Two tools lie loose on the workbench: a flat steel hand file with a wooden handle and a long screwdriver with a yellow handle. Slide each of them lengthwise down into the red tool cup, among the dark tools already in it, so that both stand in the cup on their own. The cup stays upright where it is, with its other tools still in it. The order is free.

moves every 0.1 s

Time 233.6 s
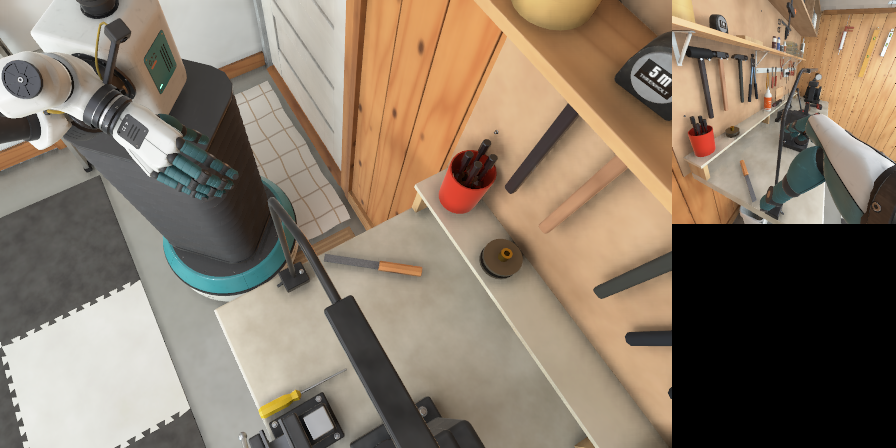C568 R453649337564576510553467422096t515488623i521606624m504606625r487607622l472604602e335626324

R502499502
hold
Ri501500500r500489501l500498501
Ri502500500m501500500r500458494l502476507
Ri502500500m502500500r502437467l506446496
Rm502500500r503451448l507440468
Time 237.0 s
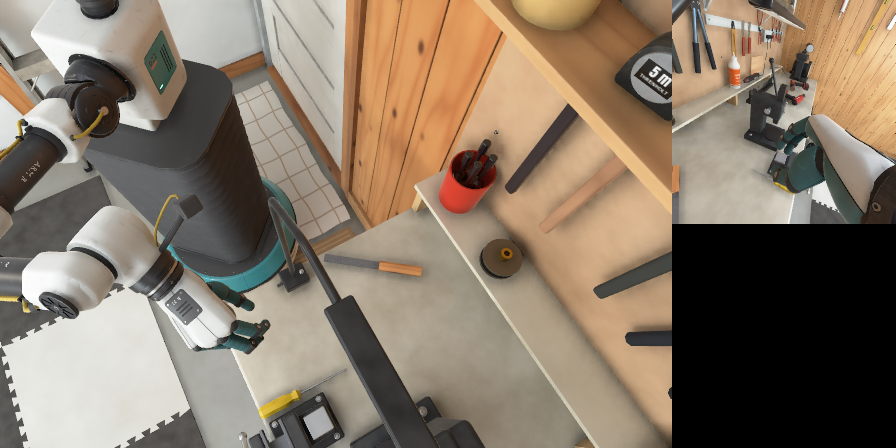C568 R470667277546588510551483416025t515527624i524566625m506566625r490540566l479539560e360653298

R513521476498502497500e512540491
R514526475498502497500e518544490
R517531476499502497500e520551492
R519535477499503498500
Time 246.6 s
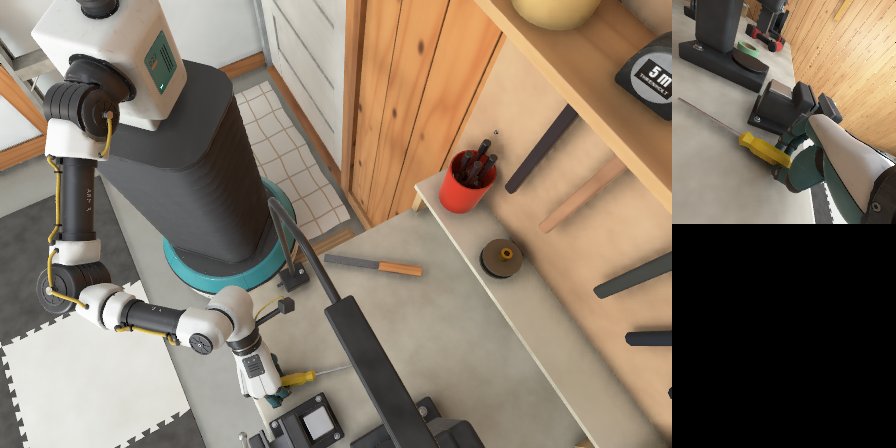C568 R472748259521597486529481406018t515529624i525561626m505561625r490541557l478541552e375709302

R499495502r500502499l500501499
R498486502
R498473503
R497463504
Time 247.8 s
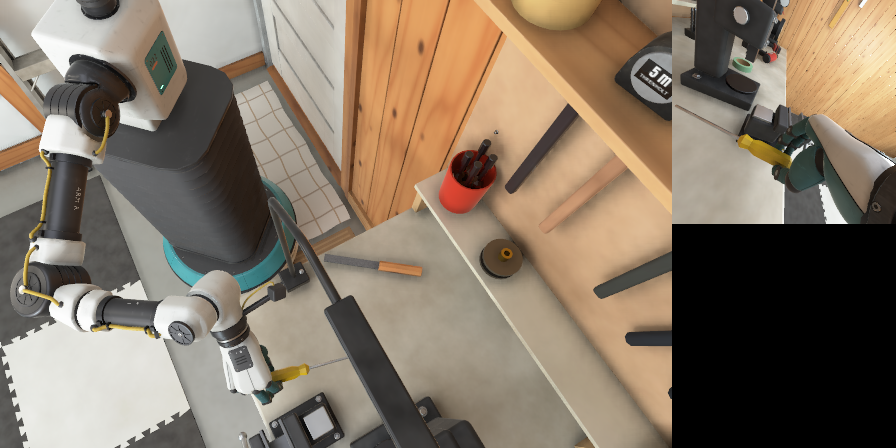C568 R470727261521597487529481406018t515528624i525561626m505561625r490543556l478542551e373695297

R501475504510507493500i496483493
R501467505513509491500
R501466506515509490500
R501466506515509490500
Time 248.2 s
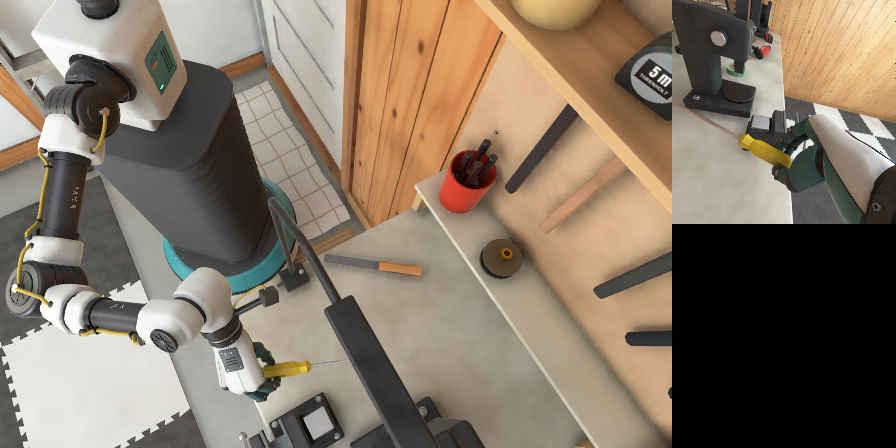C568 R471717263530595500517494402018t514529624i523561626m505561625r490543556l478542551e374691295

R501466505515509490500
R501466506514509489500
R500466506514509489500
R499466506515508490500
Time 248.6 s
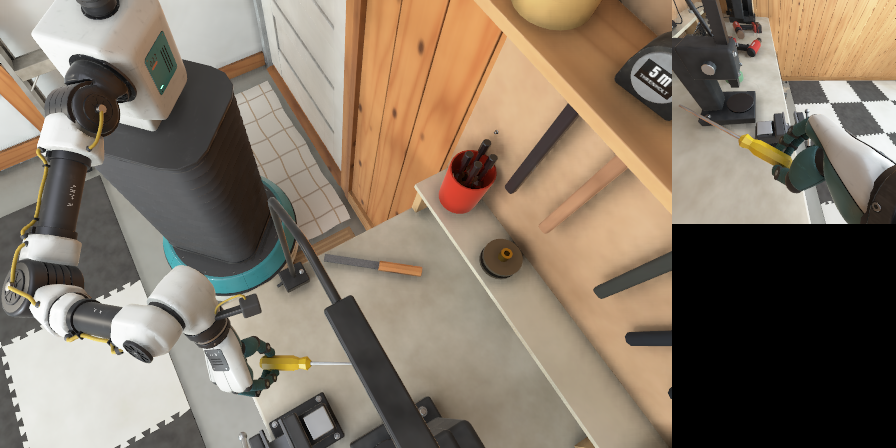C568 R472702265546587516504516401018t514529624i523561626m505561625r490543556l478542551e375687294

R499466506515508490500
R499467506515508490500
R499466506514509489500
R499467506514508490500
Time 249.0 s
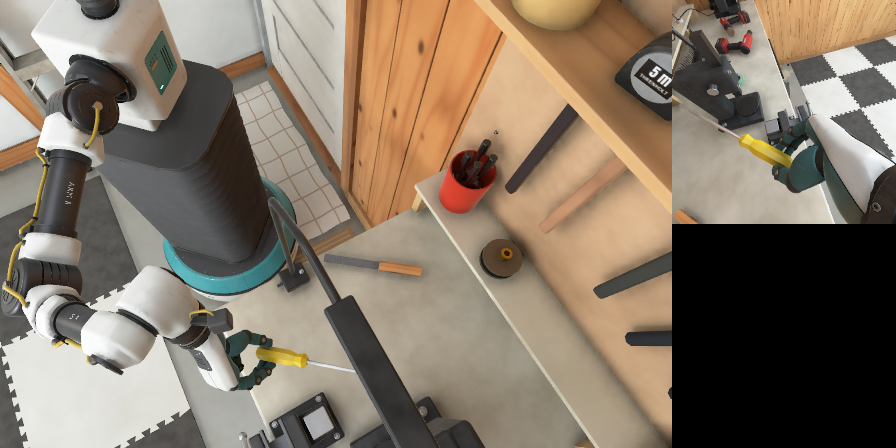C568 R472688267561575526496536407018t514529624i523561626m505561625r490543556l478542551e377684294

R498466506515508490500
R498466506515508489500
R498467507515508489500
R497466507515508490500
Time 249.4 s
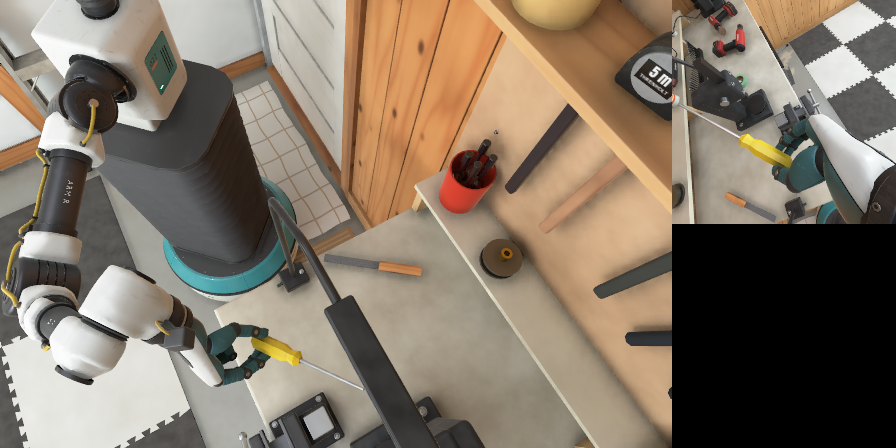C568 R471675270574559533492556417018t514529624i523561626m505561625r490543556l478542551e378682293

R497466507515507490500
R497466508515507489500
R497466509515507489500
R496465509515507489500
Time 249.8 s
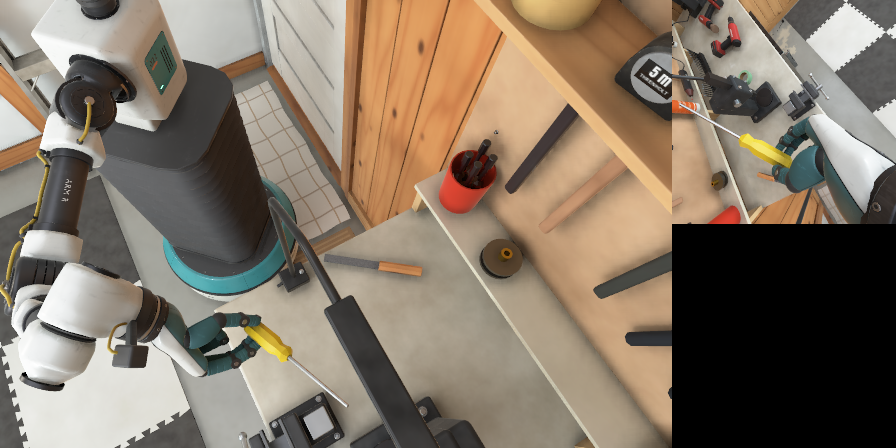C568 R470661273584540536494573432017t514529624i523561626m505561625r490543556l478542551e380680293

R497464510515506489500
R497464512515505489500
R498463515515505488500
R499462519515504488500
